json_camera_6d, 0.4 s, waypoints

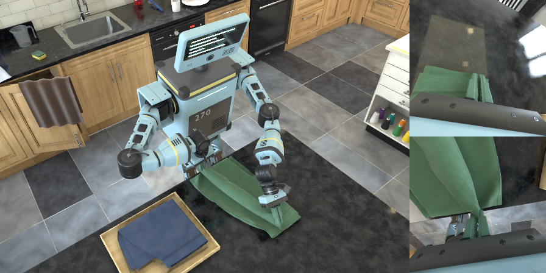R -12 146 1611, 4 62 78, -81 48 -34, 4. L 310 352 1403, 26 97 1, -85 23 -47, 4. Base. Camera 2229, -4 -72 -69
{"right": {"position": [-0.012, 0.146, 1.611], "rotation": [0.584, 0.622, -0.522, -0.811, 0.480, -0.335], "gripper": 0.004}, "left": {"position": [0.310, 0.352, 1.403], "rotation": [0.451, -0.115, -0.885, -0.854, 0.235, -0.465], "gripper": 0.004}, "base": [0.000, 0.000, 0.000]}

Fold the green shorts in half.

{"right": {"position": [-0.013, 0.155, 1.616], "rotation": [0.583, 0.620, -0.524, -0.811, 0.480, -0.334], "gripper": 0.006}, "left": {"position": [0.308, 0.356, 1.407], "rotation": [0.451, -0.111, -0.886, -0.853, 0.237, -0.464], "gripper": 0.000}, "base": [0.000, 0.000, 0.000]}
